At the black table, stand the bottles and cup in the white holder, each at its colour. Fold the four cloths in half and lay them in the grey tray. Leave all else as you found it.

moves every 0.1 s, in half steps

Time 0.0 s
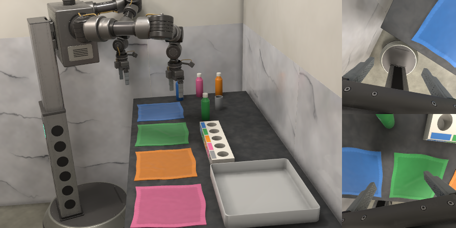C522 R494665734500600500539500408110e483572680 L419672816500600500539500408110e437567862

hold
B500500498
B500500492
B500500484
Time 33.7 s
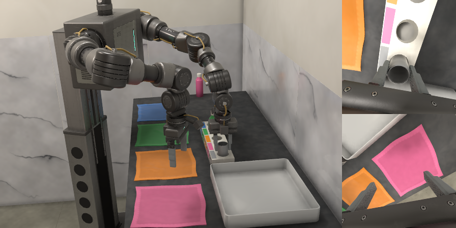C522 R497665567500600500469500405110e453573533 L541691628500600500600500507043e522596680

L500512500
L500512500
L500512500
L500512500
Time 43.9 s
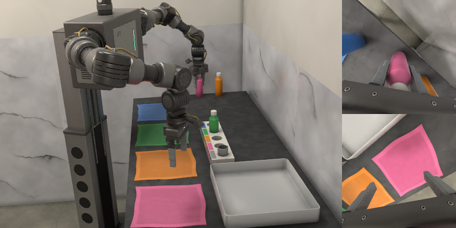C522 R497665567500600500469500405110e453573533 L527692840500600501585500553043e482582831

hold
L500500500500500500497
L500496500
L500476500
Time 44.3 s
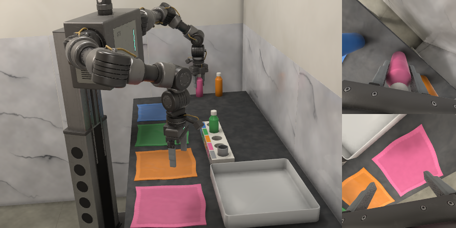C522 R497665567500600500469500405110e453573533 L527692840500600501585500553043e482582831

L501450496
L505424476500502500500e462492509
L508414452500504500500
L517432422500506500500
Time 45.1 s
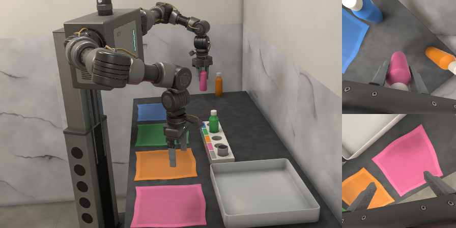C522 R497665567500600500469500405110e453573533 L533675814500600501588499547043e481580832

L525496380498508499500
L525494380498508499500
L525496380499510502500
L525496382499510502500e586500457
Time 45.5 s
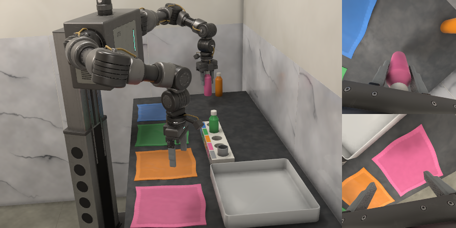C522 R497665567500600500469500405110e453573533 L538674791500600501591499542043e495582826

L525496380500510500500e589502445
L526494385500508500500e587504440
L522496383500508500500e587508432
L525496380498510499500e584502427
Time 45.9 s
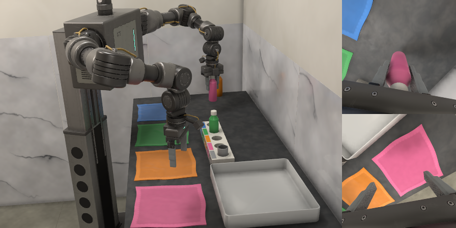C522 R497665567500600500469500405110e453573533 L543674767500600501593500536043e513582814

L525496382498510499500e583500418
L525496382498510499500e581490409
L525494382500508500500e577490402
L527494383500508500500e570490398
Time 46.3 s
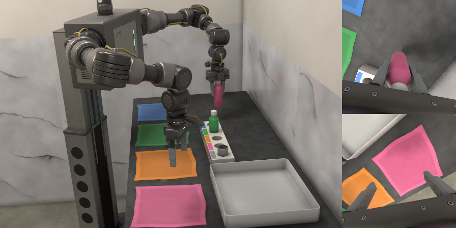C522 R497665567500600500469500405110e453573533 L548673744501600500595499530043e529581796

L525496382500510500500e567480388
L525496382498510499500e558480390
L525494382498510499500e550488390
L525494380500508500500
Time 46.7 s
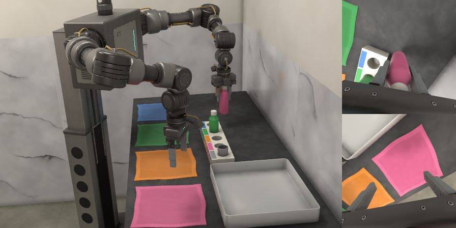C522 R497665567500600500469500405110e453573533 L553673720500600500597500524043e541578774

L525496382500508500500
L518498382500510500500
L512496383498510499500
Re498500499 L502496380498510499500e510490382
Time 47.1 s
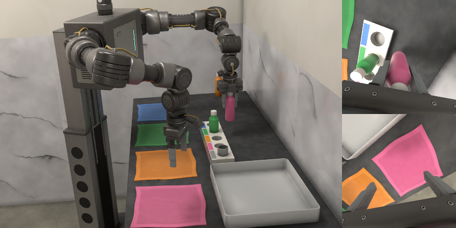C522 R497665567500600500469500405110e453573533 L557672696500600500598500517043e546579750

L494496381498508499500e502478382
L481496382501508498500
L470496385501506498500
L455502393500506500500
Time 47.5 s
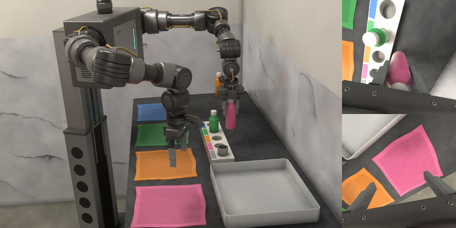C522 R497665567500600500469500405110e453572533 L554672673500600500599500512043e545577727

L446500394498506499500
L438504398498506499500
L439508405500506500500
L453522432500504500500
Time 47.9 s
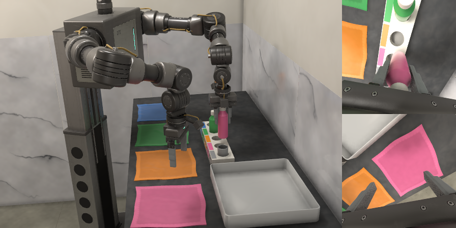C522 R497665567500600500469500405110e453572533 L542673652500600500600500508043e540580708

L474534461
L491528487
hold
L501500502
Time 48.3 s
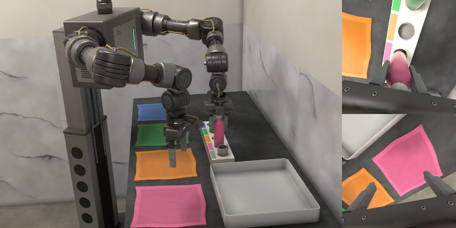C522 R497665567500600500469500405110e453572533 L539678647500600500600500507043e538583702

hold
hold
L500500500
L504504501500502500500
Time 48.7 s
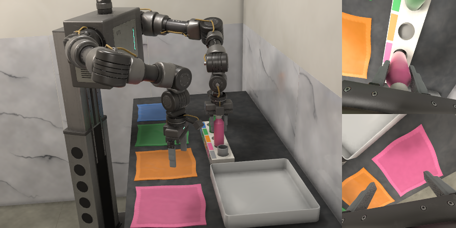C522 R497665567500600500469500405110e453572533 L539678647500600500600500507043e538584702

L505508504
L501510502
L499512502
L500512500
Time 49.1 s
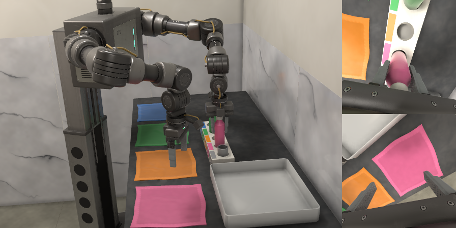C522 R497665567500600500469500405110e453572533 L540680647500600500600500507043e537585702

L500512500
L500510500
L499510502
L500510500
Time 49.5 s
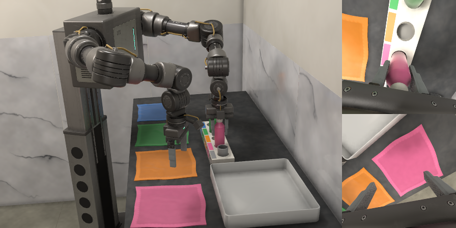C522 R497665567500600500469500405110e453572533 L540683647500600500600500507043e537587702

L500512500
L500510500
L499510502
L499510502
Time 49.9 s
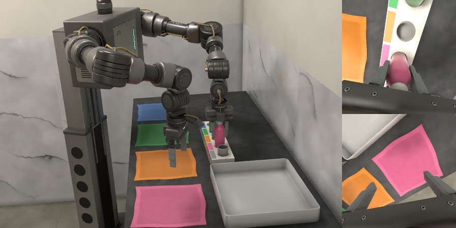C522 R497665567500600500469500405110e453572533 L540685647500600500600500507043e537588701

L500512500
L500512500
L500510500
L500510500
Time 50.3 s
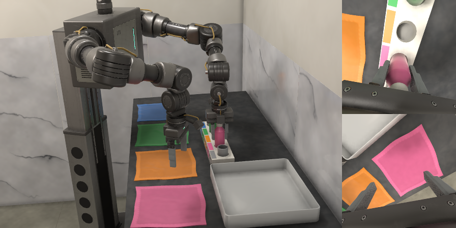C522 R497665567500600500469500405110e453572533 L540688647500600500600500507043e536590701

L500510500
L498512501
L498512501
L500512500
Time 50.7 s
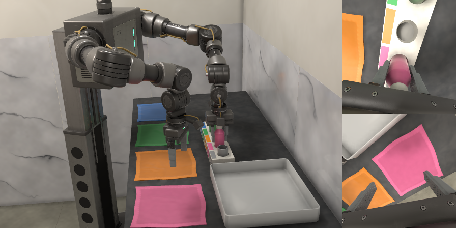C522 R497665567500600500469500405110e453572533 L540690647500600500600500507043e536592701

L500508500
L500498500
hold
hold
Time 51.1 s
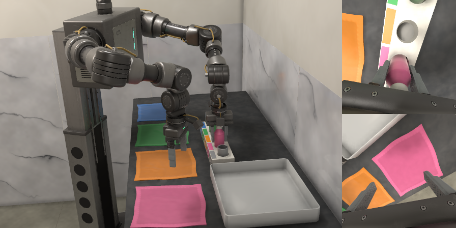C522 R497665567500600500469500405110e453572533 L540690647500600500600500507043e536592701

hold
hold
hold
L500500500500500500519
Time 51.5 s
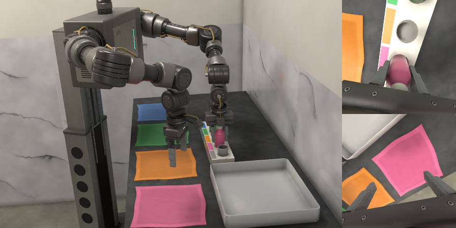C522 R497665567500600500469500405110e453572533 L540690647500600500600500507043e536592701

hold
hold
hold
hold
hold
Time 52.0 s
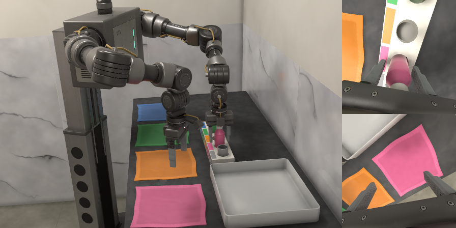C522 R497665567500600500469500405110e453572533 L540690647500600500600500507062e536592700

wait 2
L499482502
L499460502
L500434500
L499416502
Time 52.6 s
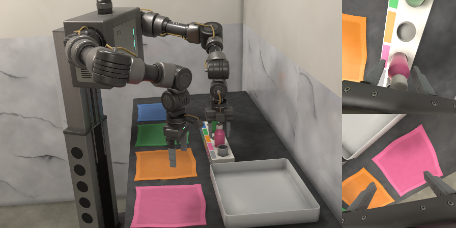C522 R497665567500600500469500405110e453572533 L540684647500600500600500507062e537587702

L502400509e514422517
L504400522e513412527
L508430557500496500500e521432556
L512468593502494501500
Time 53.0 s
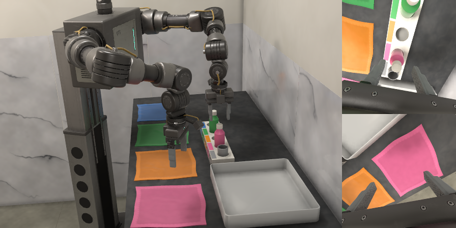C522 R496666566500600500469500405110e453572533 L540665652501600500600499507062e540572708

L513494617501492502500
L515500619499494502500
L515502619499494502500
L512502614500494500500
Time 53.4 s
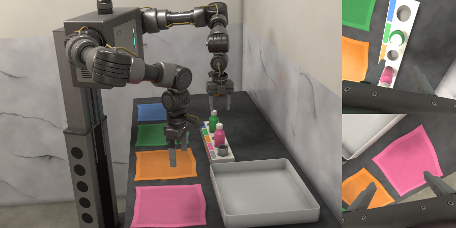C522 R497665567500600500469500405110e453572533 L543665672500600500599500511062e546571731

L509502615502492501500
L511502618502492501500
L511504618502492501500e492494612
L511504618500492500500e484492610
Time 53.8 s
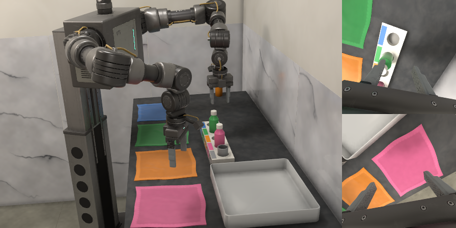C522 R497665567500600500469500405110e453572533 L545665698500600500599500517062e545570753

L509504617500490500500
L509502617500490500503
L507502617500490500500
L507502617500490500500
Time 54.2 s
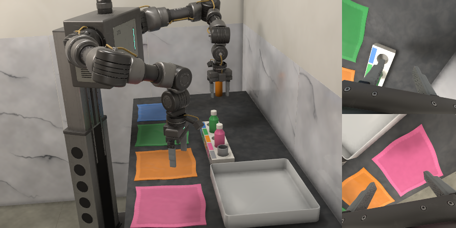C522 R497665567500600500469500405110e453572533 L547666722500600500597500524065e540570776

L509504617502490501500
L509504617502492501500
L509502615502492501500
L507502617500490500500e436500587
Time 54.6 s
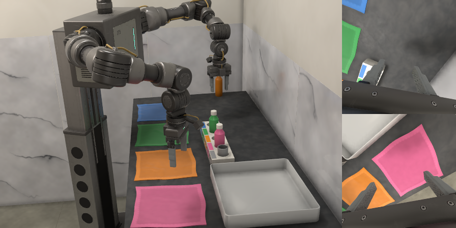C522 R497665567500600500469500405110e453572533 L549667745500600500596500530065e529571796

L509502617500490500500e437498577
L507504617500490500500e434506574
L509502615500490500500e437508563
L507506617502490501500
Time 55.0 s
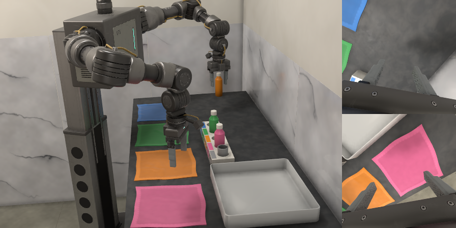C522 R497665567500600500469500405110e453572533 L551667769500600500593501536065e516572811

L509500615502492499500
L508502615501492498503
L509502617500490500500
L509504617500490500500
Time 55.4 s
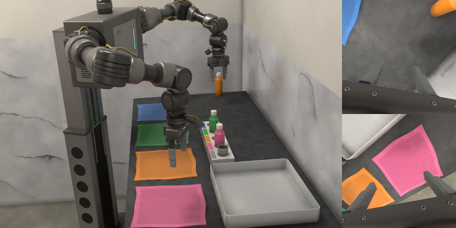C522 R497665567500600500469500405110e453572533 L552668792500600500591500542068e505575820

L509504617502490501500
L509504617502490499500
L508502615502490499500
L508502615501490498500
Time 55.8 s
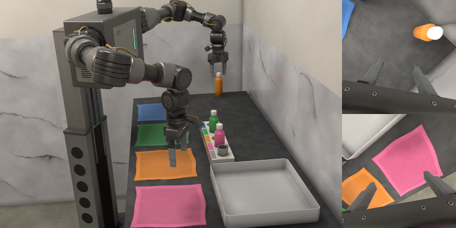C522 R497665567500600500469500405110e453572533 L554668815500600500588500548068e499576824

L508502607500492500500
L509502597502492501500
L507502575502494501500
L505500554
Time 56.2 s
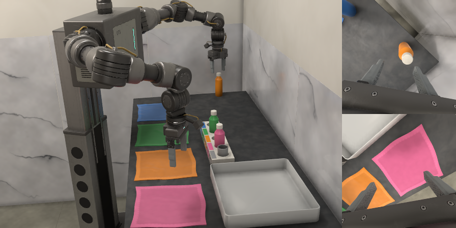C522 R497665567500600500469500405110e453572533 L556669835500600500585500553068e500577823

L502500528
hold
hold
hold
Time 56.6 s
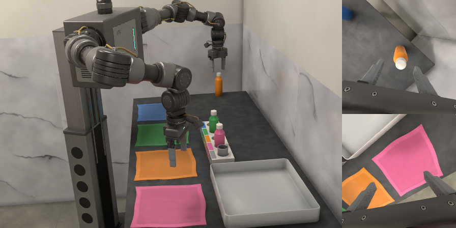C522 R497665567500600500469500405110e453572533 L556669838500600500585500553068e501577822

hold
L502510501
L501524502500498500497
L499540502
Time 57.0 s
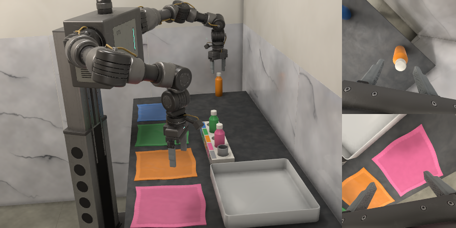C522 R497665567500600500469500405110e453572533 L556672838500600500584500554065e502578821

L499550502
L502558501
L504562501501500498496
L501564502
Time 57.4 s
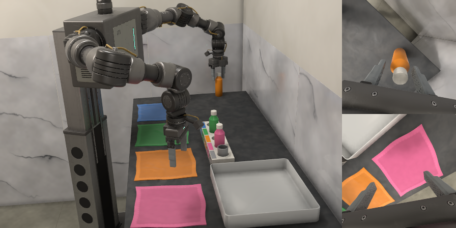C522 R497665567500600500469500405110e453572533 L556684839500600500584500554061e506582819

L501558502
L499544502
L502532501
L500516500
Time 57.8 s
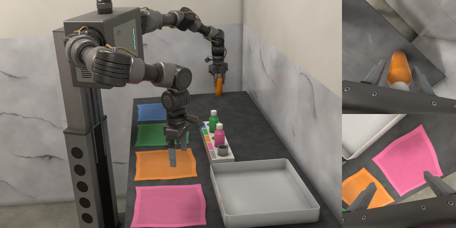C522 R497665567500600500469500405110e453572533 L557692839500600500584500554061e509587816

hold
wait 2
L500500500
L500500500500500500497
hold
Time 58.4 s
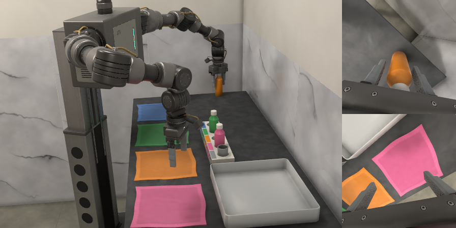C522 R497665567500600500469500405110e453572533 L557692839500600500584500554061e509588816

hold
L500500500500500500497
L500500500500500500497
L500500500500500500497
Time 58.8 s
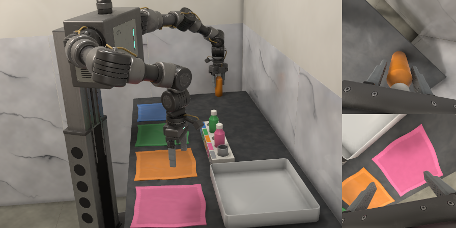C522 R497665567500600500469500405110e453572533 L557692839500600500584500554055e509588816

L500500500500500500497
L500500500500500500497
L500500500500500500497
L500500500500500500497
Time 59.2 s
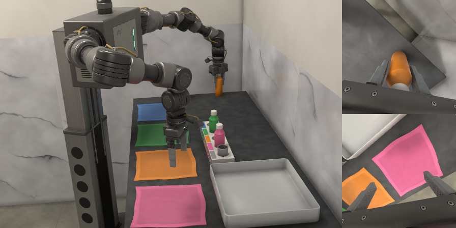C522 R497665567500600500469500405110e453572533 L557693839500600500584500554049e509588816

L500498500500500500497
L498498499500500500497
L498500499500500500497
L500500500500500500497
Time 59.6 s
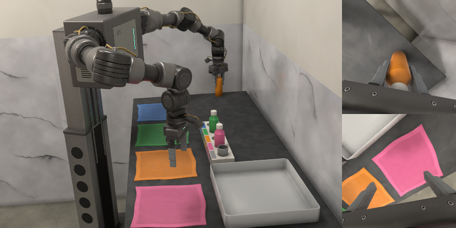C522 R497665567500600500469500405110e453572533 L557692839500600500584500554043e509588816

L500500500500500500497
hold
L500500500500500500497
L500500500500500500497
L500500500500500500497
L498500499500500500497
hold
L500500500500500500497
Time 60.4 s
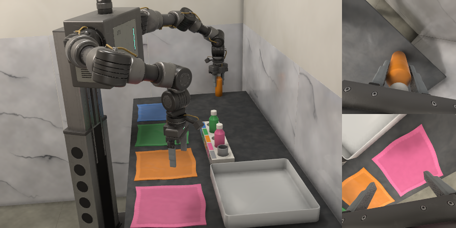C522 R497665567500600500469500405110e453572533 L557692839500600500584500554043e509588816

hold
hold
L500486500
L500468500
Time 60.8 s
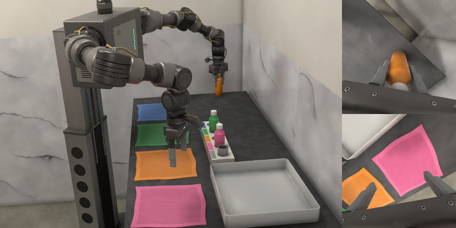C522 R497665567500600500469500405110e453572533 L557692839500600500584500554043e509587816

L500446494
L499432483
L500436452500504500500
L503448420500508500500
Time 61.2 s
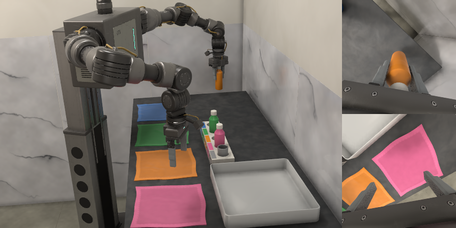C522 R497665567500600500469500405110e453572533 L557681835500600500585500553043e504581820

L506468395500510500500
Re499500502 L506486389500510500500e505486497
L505496385499508502500
L505498387499508502500
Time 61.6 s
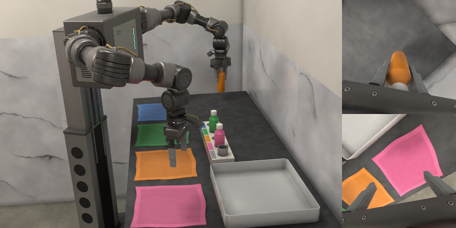C522 R497665567500600500469500405110e453572533 L558676811500600501588500547043e504578820

L505498387498510499500
L503496384498510499500
L503496386498510499500
L505496387500510500500e549494462
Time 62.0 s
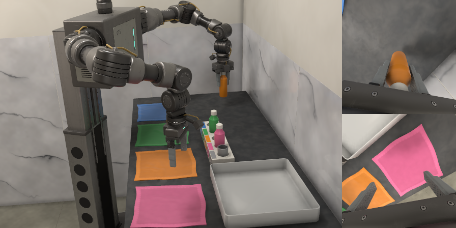C522 R497665567500600500469500405110e453572533 L559676791501600500591499542043e511578816

L504498388499510502500e551496455
L505496385500508500500e557492448
L503496384500508500500
L505496387498510499500
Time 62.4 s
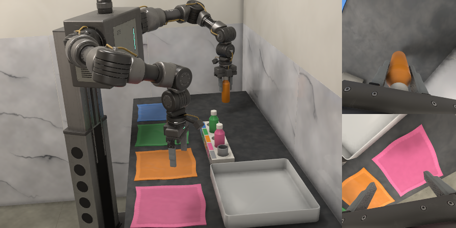C522 R497665567500600500469500405110e453572533 L560676766500600501594499535043e521577805

L505498387498510501500
L505496387499510502500
L505496387500510500500
L503496384500510500500
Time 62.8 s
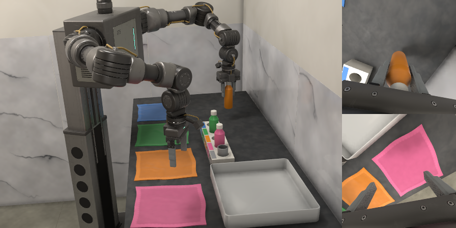C522 R497665567500600500469500405110e453572533 L561675743500600500596500528043e532578791

L503498386500510500500
L505496387498508499500e544496409
L505496387498508499500
L505496387500510500500
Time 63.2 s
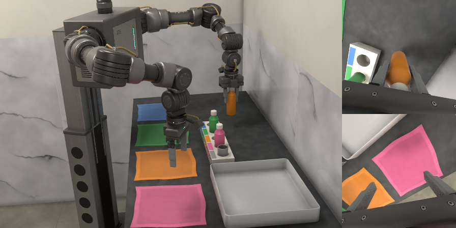C522 R497665567500600500469500405110e453572533 L561675720500600500597500523043e541578773

L505498387500510500500
L505498387500510500500
L503496386498510499500
L502496388498510499500
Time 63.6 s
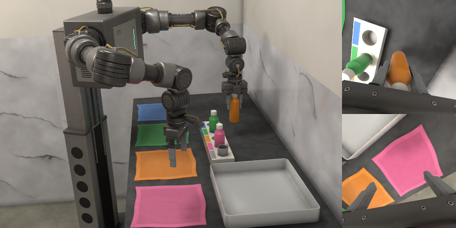C522 R497665567500600500469500405110e453572533 L562675700500600500599500516043e546579752

L502496388500508500500
L500496387500510500500
L485496389501510498500
L463498399499510498500
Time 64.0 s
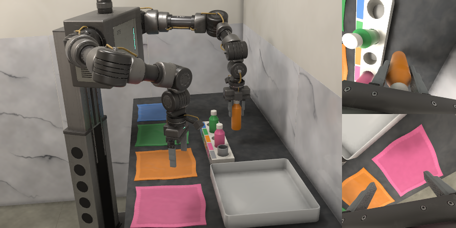C522 R497665567500600500469500405110e453572533 L561675675500600500600500509043e546580731

L434500426
L411502455
L406502480
L417504492
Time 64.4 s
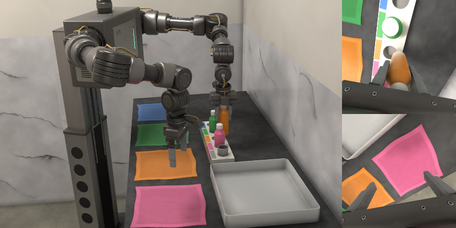C522 R497665567500600500469500405110e453572533 L544675667501600500600499507043e544582722

L447512497
L470520497
L487518500
L496508501
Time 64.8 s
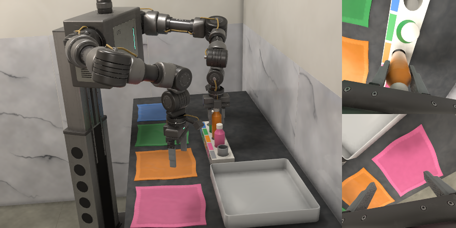C522 R497665566500600500469500405110e453572533 L538678666501600500600500508043e544585722

hold
hold
hold
L500500500
L500506500502500501500
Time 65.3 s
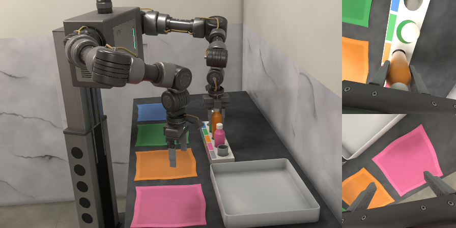C522 R497665567500600500469500405110e453572533 L538678666500600500600500507043e544585722

L500510500e498500491
L500512500
L499510502
L498510501
